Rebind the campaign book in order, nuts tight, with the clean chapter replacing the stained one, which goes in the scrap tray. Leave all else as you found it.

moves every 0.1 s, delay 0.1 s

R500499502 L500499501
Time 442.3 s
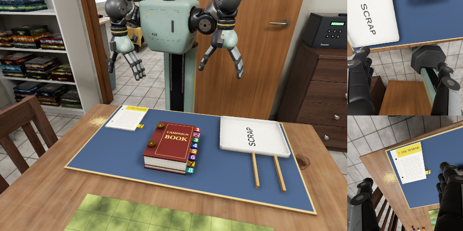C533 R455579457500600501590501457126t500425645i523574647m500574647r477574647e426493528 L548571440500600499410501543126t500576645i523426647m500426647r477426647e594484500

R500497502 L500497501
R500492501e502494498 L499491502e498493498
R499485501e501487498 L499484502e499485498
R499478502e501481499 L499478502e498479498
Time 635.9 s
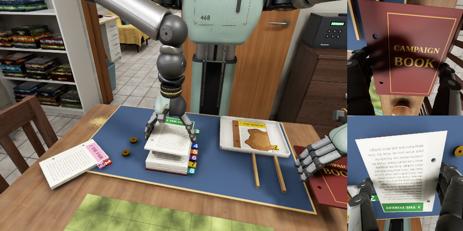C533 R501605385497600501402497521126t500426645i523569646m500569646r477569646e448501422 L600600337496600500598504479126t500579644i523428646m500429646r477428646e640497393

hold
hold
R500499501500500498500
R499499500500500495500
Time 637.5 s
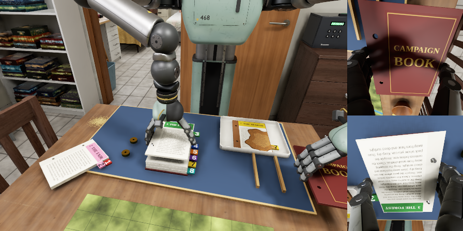C533 R501609385504600501402504521126t500425645i523568647m500568647r477568647e444505424 L600600337497600500598503479126t500579644i523428646m500429646r477428646e640498393

R499510501
R500505501
hold
hold
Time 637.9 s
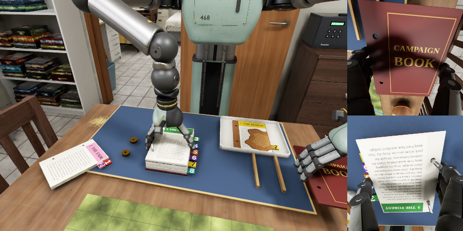C533 R501614385504600500402504521126t500425645i523568647m500568647r477568647e445508423 L599600337497600500598503479126t500579644i523428646m500429646r477428646e640498393

hold
Rt500507503i500496501m500496501r500496501
Rt500501500i500500501m500500501r500500501
Rt500499500i500501500m500501500r500501500
R500497501
R499491501t500499500i500501500m500501500r500501500
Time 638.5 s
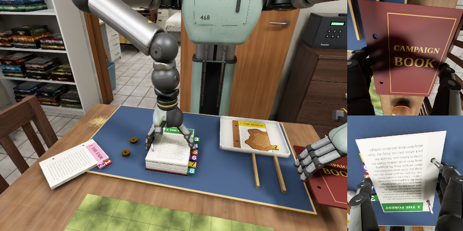C533 R501615385504600500402504521126t500424645i523569647m500570647r477570647e445508423 L599600337497600500598503479126t500579644i523428646m500429646r477428646e640498393

R499483501t500499499
R496471501500501500500t500495497i500506499m500506499r500506499
R489464500500502500500t500492495i500510496m500510496r500510496
R469473498500507501500t500489493i500512494m500512494r500512494
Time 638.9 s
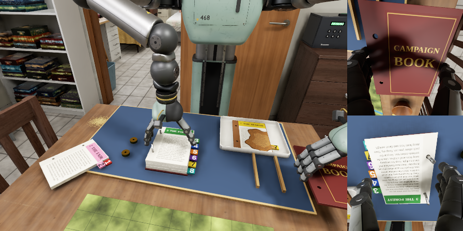C533 R500607385504600500402504521126t500422644i523572647m500572647r477572646e443504425 L600600337497600500598503479126t500579644i523428646m500429646r477428646e640498393

R449490496501512501500t500489493i500512493m500511493r500512493
R439499494501514501500t500493495i500508495m500508495r500508495
R436501494500514501500t500497498
R439501495500514501500e481499520
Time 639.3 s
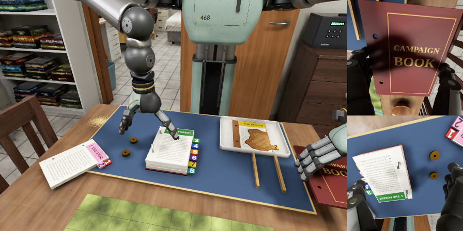C533 R481601383503600500407502536126t500412637i523585640m500585640r477586640e433500434 L600600337497600500598503479126t500579644i523428646m500429646r477428646e640498393

R440501494500514502500
R440504494500514502500
R441510495500514502500
R441517495500513502500t500501500
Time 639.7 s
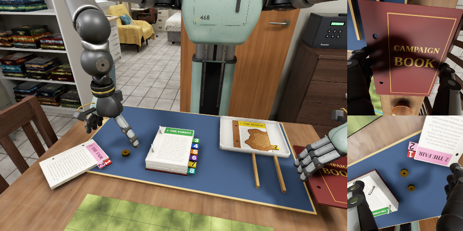C533 R454602380501600500417501555126t500411637i523587639m500587639r477587639e425501442 L599600337497600500598503479126t500579644i523428646m500429646r477428646e640498393

R445520495500512501500 Lt500480506i500508502m500512503
R450520495500512501500
R457517496500510501500
R470511497500507501500
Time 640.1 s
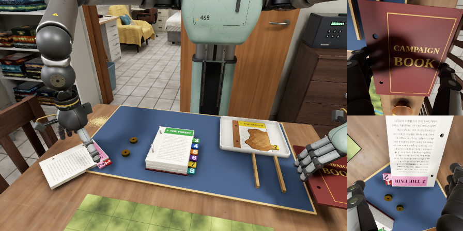C533 R429611377500600501429499570126t500412637i523587639m500587639r477587639e423506444 L599600337497600500598503479126t500578643i523428646m500428646r477428646e640498393

R482507498500505501500
R492503500
hold
hold
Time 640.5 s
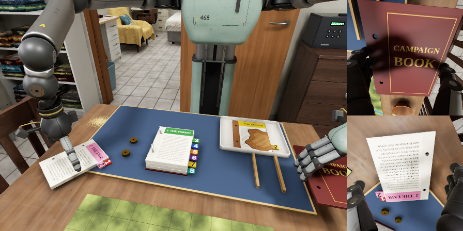C533 R420615376499600502435498576126t500412637i523587639m500587639r477587639e425509442 L599600337497600500598503479126t500578643i523428646m500428646r477428646e640498393

hold
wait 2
R502499502
hold
hold
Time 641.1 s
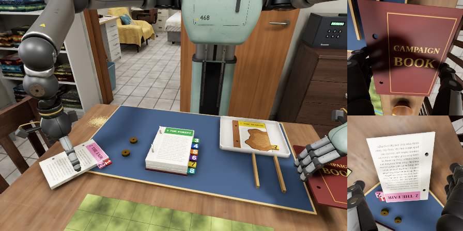C533 R420615376499600501434498576126t500412637i523587639m500587639r477587639e424509443 L599600337497600500598503479126t500578643i523428646m500428646r477428646e640498393

hold
R501504500t500502502i500496503m500495503r500496503
R502510500500500501500t500505504i500492505m500492505r500492505
R502516501t500509506i500489507m500489507r500490507
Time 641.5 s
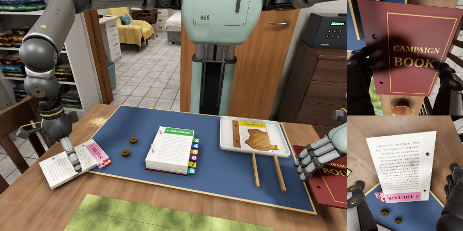C533 R420616376499600501435498576126t500412637i523585640m500585640r477585640e425510442 L599600337497600500598503479126t500578643i523428646m500428646r477428646e640498393

R501518501t500511507i500488506m500488506r500489506
R500515501t500512505i500488503m500488503r500488503
R501510501t500512503i500488501m500488501r500488501
R501505501t500509501i500495500m500497500r500494500
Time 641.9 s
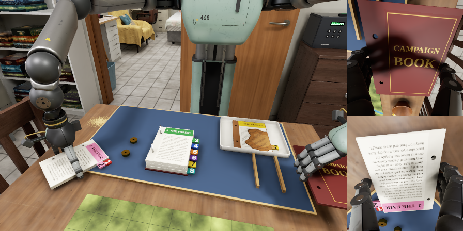C533 R420623376498600502435498576126t500422643i523572646m500572647r477573646e426514440 L599600337497600500598503479126t500578643i523428646m500428646r477428646e640498393

Rt500499499i500498501m500498501r500498501
R501501501t500501501i500495503m500494503r500494503
R501500502t500507504i500491504m500490504r500490504
R500499502t500510504i500490503
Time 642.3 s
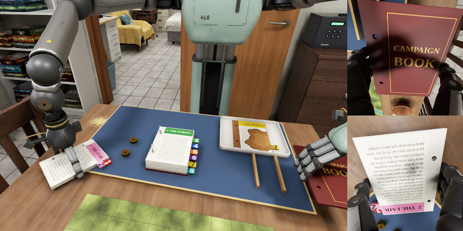C533 R420624376498600502435497576126t500424643i523570646m500570646r477571646e427515440 L599600337497600500598503479126t500578643i523428646m500428646r477428646e640498393

Rt500515506i500488502m500488502r500488502
R501500501t500516506i500489501
R501499501
R501492501t500516506r500491502
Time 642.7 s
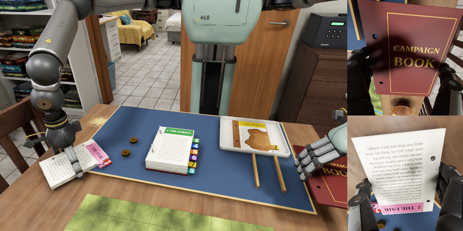C533 R420624376498600501435498576126t500424644i523567647m500568647r477568646e426514441 L599600337497600500598503479126t500578643i523428646m500428646r477428646e640498393

R503484501i500491502m500491502
R512475502500498500500
R522470503500495500500e497481502
R536466505500492500500e499479502
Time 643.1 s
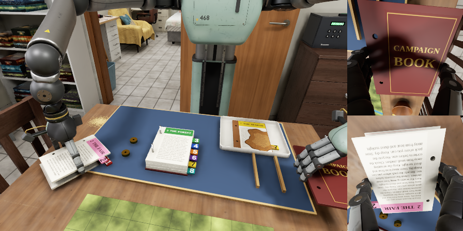C533 R423617376498600501433498574126t500423644i523567646m500567647r477568646e425511442 L599600337497600500598503479126t500578643i523428646m500428646r477428646e640498393

R547465507500490500500e501479501
R553470507500488500500 Li500509503
R558476508501487500500
R560486508501487500500
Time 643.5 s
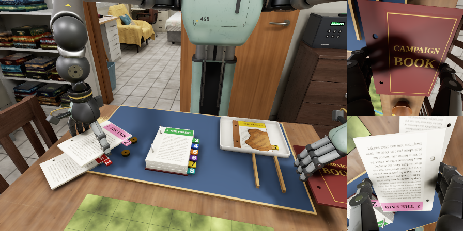C533 R444603379498600500422498562126t500424645i523567646m500567647r477567646e424502444 L599600337497600500598503479126t500578643i523428646m500428646r477428646e641498393

R562495508500486499500
R563499509500485499500
R563499508500485500500
R562499508500486500500
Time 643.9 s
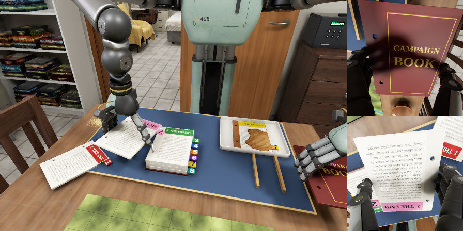C533 R471601382498600500410498543126t500424645i523567646m500567647r477567646e430500437 L599600337497600500598503479126t500578643i523428646m500428646r477428646e640498393

R561499508500487499500e531497473
R556500508500487499500e533498474
R547502507500489500500
R527509505500494500500
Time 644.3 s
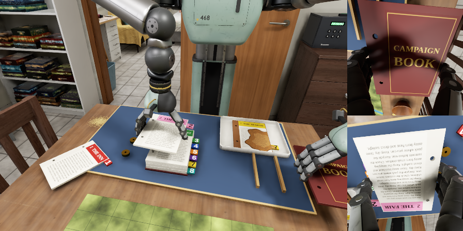C533 R497601385497600500403498525126t500424645i523567646m500567647r477567646e442499426 L600600337497600500598503479126t500578643i523428646m500428646r477428646e640497393

R510513502500498499500
R500509501
hold
hold
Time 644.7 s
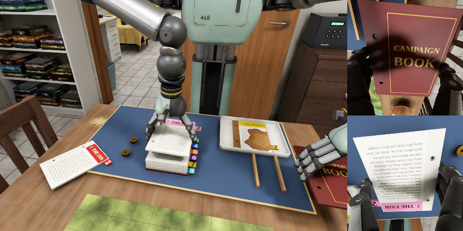C533 R501606386498600500402498521126t500424645i523567646m500567647r477567646e447502422 L599600337497600500598503479126t500578643i523428646m500428646r477428646e640498393

hold
hold
hold
R499499501
R498499501
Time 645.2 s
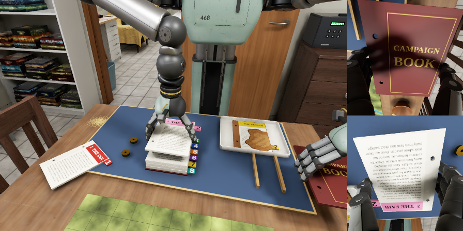C533 R501606386498600500402498521126t500424645i523567646m500567647r477567646e447502423 L600600337497600500598503479126t500578643i523428646m500428646r477428646e640498393

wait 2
R500499501
hold
R500499501500500499500
R499499501501500496500
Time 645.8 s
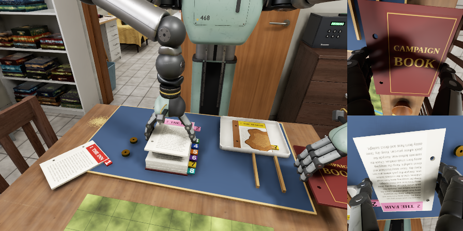C533 R501606386498600500402498521126t500424645i523567646m500567647r477567646e446502423 L600600337497600500598503479126t500578643i523428646m500428646r477428646e640498393

R498500501501500496500
R498503501
R500503501500500499500
R500501501
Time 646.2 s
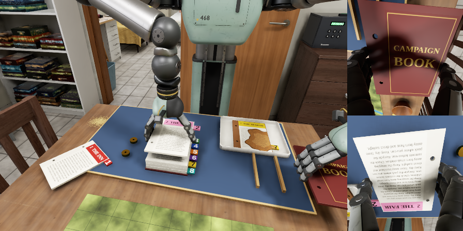C533 R501606386502600501402502521126t500424645i523567646m500567647r477567646e444503424 L599600337497600500598503479126t500578643i523428646m500428646r477428646e640498393

hold
hold
R500500502i500490502m500490502r500490502
R500506502
R500512501
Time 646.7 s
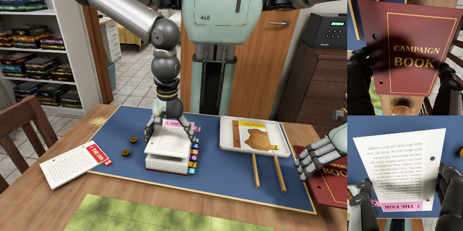C533 R501607386503600501402503521126t500424645i523567646m500567647r477567646e444503424 L600600337497600500598503479126t500578643i523428646m500428646r477428646e640498393

R500513501
R500510501
R500506501
hold
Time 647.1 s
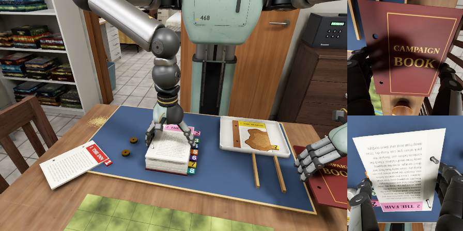C533 R501613386503600501402502521126t500423644i523566646m500567647r477567646e445507423 L600600337497600500598503479126t500578643i523428646m500428646r477428646e640498393

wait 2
Rt500508503i500495501m500495501r500495501
R499498501t500501500i500500501m500500501r500500501
Rt500499500i500501500m500501500r500501500
R500497501
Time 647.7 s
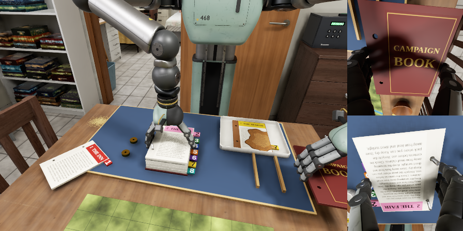C533 R501613386503600501402502521126t500422644i523567646m500567647r477568646e445507423 L600600337497600500598503479126t500578643i523428646m500428646r477428646e640498393

R500491501t500499500i500501500m500501500r500501500
R499483501t500499499
R494473501500501500500t500496497i500506500m500506500r500506500
R485468500500503500500t500493495i500512497m500511497r500511497
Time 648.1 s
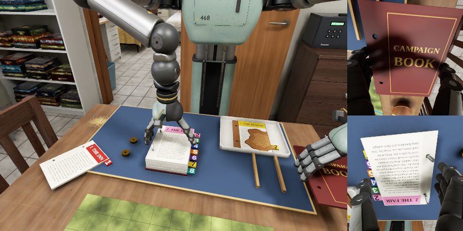C533 R500608386503600501402503522126t500422644i523569646m500569647r477569646e444505424 L600600337497600500598503479126t500578643i523428646m500428646r477428646e640498393

R465478497500508501500t500490493i500513494m500513494r500513494
R448492495500512501500t500489492i500512493m500512493r500512493
R440500494500514501500m500509494
R438501494500514501500t500496498i500505497r500505497e477500522
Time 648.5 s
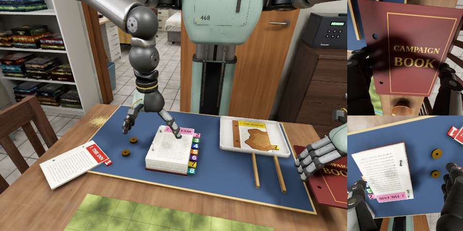C533 R483601384502600500406501535126t500412637i523583641m500583641r477584641e436500431 L600600337496600500598504479126t500578643i523428646m500428646r477428646e640498393

R439501494500513501500t500499500e482499519
R440502494500514501500t500502501
R440506494500514501500
R442512494500513501500t500502501
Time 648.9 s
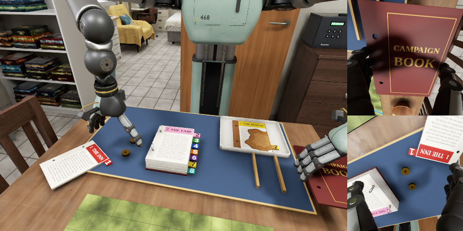C533 R456602380501600500416500554126t500410636i523586639m500587638r477587639e426500441 L599600337497600500598503479126t500578643i523428646m500428646r477428646e640497393

R443519494500513502500
R445523495500512502500
R452522496500511501500
R459518496500510501500
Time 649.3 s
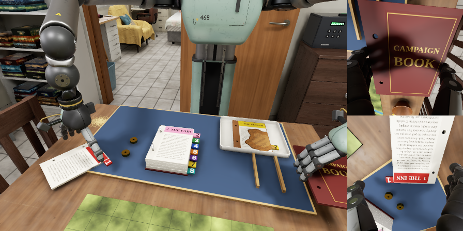C533 R432611377500600501427499569126t500412637i523586639m500587638r477587639e424505444 L599600337497600500598503479126t500578643i523428646m500428646r477428646e640497393

R470512497500507502500
R482508498499504501500
R492503500
hold
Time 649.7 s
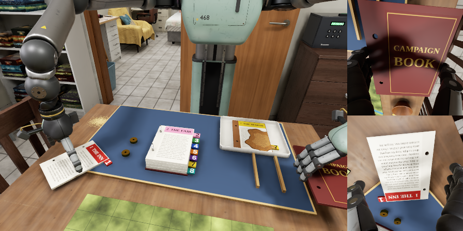C533 R420616376499600501434499575126t500412637i523586639m500587638r477587639e425510442 L599600337497600500598503479126t500578643i523428646m500428646r477428646e640497393

R501499501500500501500
hold
hold
hold
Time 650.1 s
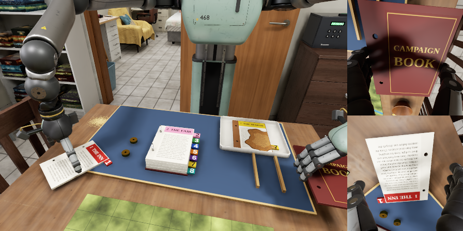C533 R420616376498600501434498575126t500412637i523586639m500587638r477587639e425510442 L599600337497600500598503479126t500578643i523428646m500428646r477428646e640497393

hold
R502498502
Lm500513504r500509503
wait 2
R502504500t500501501i500497502m500497502r500496502
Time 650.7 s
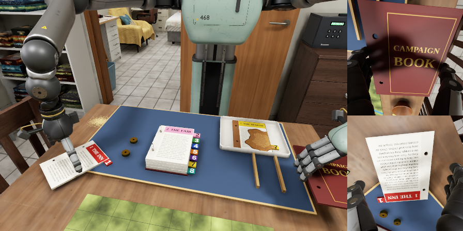C533 R420616376498600501434498575126t500412637i523586639m500587638r477587639e424510443 L599600337497600500598503479126t500578643i523428646m500428646r477428646e640497393

R503510500t500505504i500493505m500493505r500492505
R502515500t500508506i500490507m500490507r500489507
R501518501t500511507i500488506m500489507r500489506
R501516501t500512505i500488503m500488504r500489503
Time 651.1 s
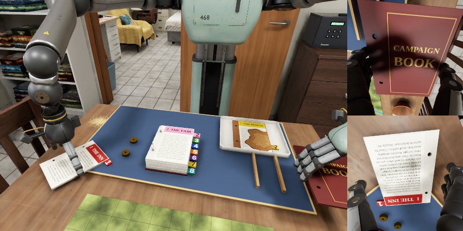C533 R421620376498600501434498575126t500415639i523581643m500582642r477580643e426512441 L599600337497600500598503479126t500578643i523428646m500428646r477428646e640497393

R501511501t500513504i500488502m500488502r500489502
Rt500509502i500497501m500489501r500496501
Rt500497499i500499501m500501500
R500500501t500500501i500496502m500499502r500496502
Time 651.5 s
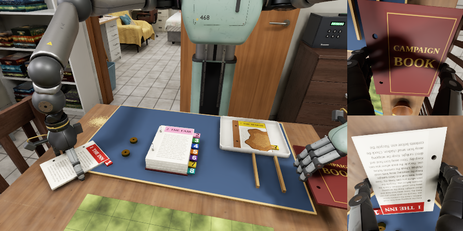C533 R421626376498600501434498575126t500425644i523570646m500570646r477570646e427515440 L599600337497600500598503479126t500578643i523428646m500428646r477428646e640497393

R499500502t500506503i500492502m500495503r500492502
Rt500512505i500492502m500492503r500492502
R500499502i500494502r500494502
Rt500517506i500491501m500491501r500491501
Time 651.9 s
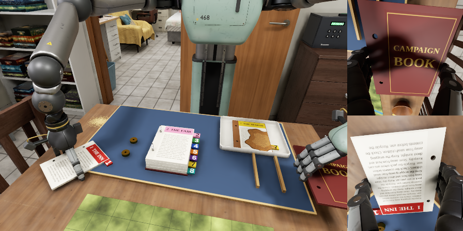C533 R421626376498600501434498575126t500423644i523568647m500569648r477568647e426516440 L599600337497600500598503479126t500578643i523428646m500428646r477428646e640497393

R500499502
R500492502
R502483501500499500500t500516505i500493501m500493501
R511475502500497500500
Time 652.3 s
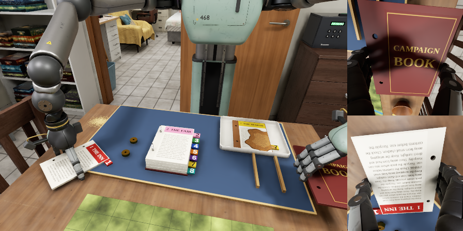C533 R420625376499600501434498575126t500423644i523567647m500567647r477568646e426515441 L599600337497600500598503479126t500578643i523428646m500428646r477428646e640498393

R521469504500496500500e498481502 Le497501499
R534465505500493500500e499477502
R546464506500490500500
R553467507501488500500t500515505i500491502m500491502
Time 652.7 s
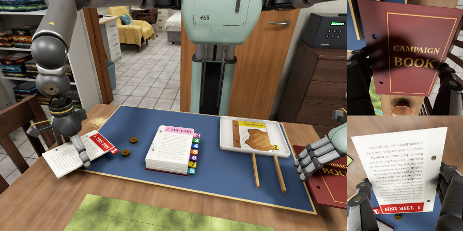C533 R429612377498600501429498570126t500424644i523568646m500568647r477568646e424506444 L599600337497600500598503479126t500578643i523428646m500428646r477428646e640497393

R557473507501487500500
R560484507500487500500
R563494509500486499500
R563498509501486499500
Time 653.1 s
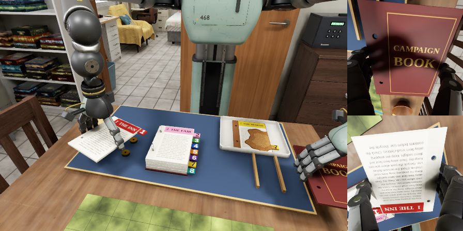C533 R453601380498600500417498555126t500424644i523568646m500568647r477568646e426500442 L599600337497600500598503479126t500578643i523428646m500428646r477428646e640497393

R564499508501486500500
R563499508500486500500e528498473
R562499508500486499500e530497474
R556500508500487499500
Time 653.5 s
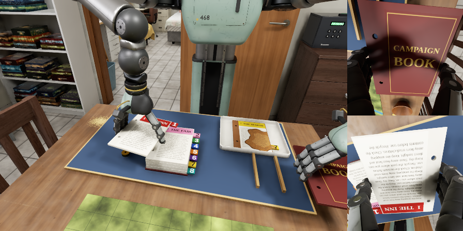C533 R478601383497600501408497539126t500424644i523568646m500568647r477568646e435500432 L599600337497600500598503479126t500578643i523428646m500428646r477428646e640497393

R548502508500489500500
R528508505500494500500
R510513502
R500510501500500499500
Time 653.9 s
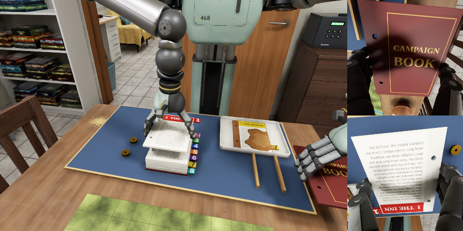C533 R501603386497600500402497521126t500424644i523568646m500568647r477568646e447501423 L600600337496600500598504479126t500578643i523428646m500428646r477428646e640498393

hold
R499499501
hold
hold
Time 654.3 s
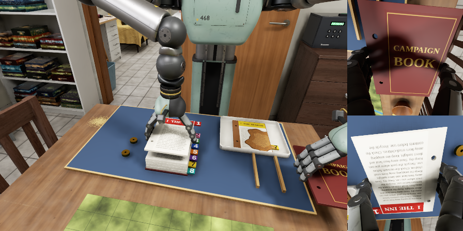C533 R501606386498600500402498521126t500424644i523568646m500568647r477568646e447502422 L599600337497600500598503479126t500578643i523428646m500428646r477428646e640498393

R500500501500500499500
R499502502500500498500
R499504502
R499505502
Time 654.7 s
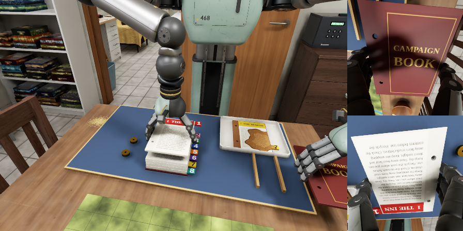C533 R502606386499600500402499521126t500424644i523568646m500568647r477568646e446503423 L600600337497600500598503479126t500578643i523428646m500428646r477428646e640498393

hold
hold
hold
hold
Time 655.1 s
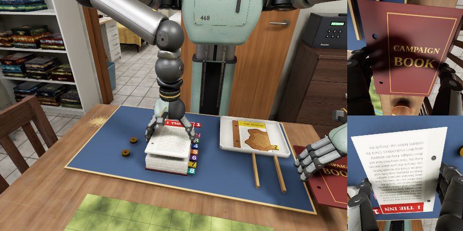C533 R501608386500600500402500521126t500424644i523568646m500568647r477568646e446504423 L600600337497600500598503479126t500578643i523428646m500428646r477428646e640498393

hold
R499499501
hold
R499499501
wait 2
R500500501i500489502m500491502r500489502
R500504501
R500508501499500499500
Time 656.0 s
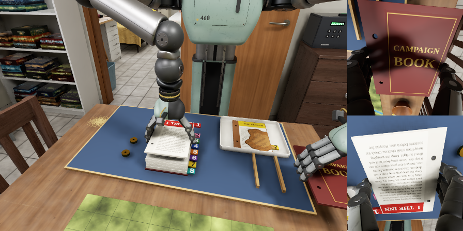C533 R501608386500600500402500521126t500424644i523567646m500568647r477568646e446504423 L600600337497600500598503479126t500578643i523428646m500428646r477428646e640498393

R500509501
R499508502500500500500
hold
R500500501
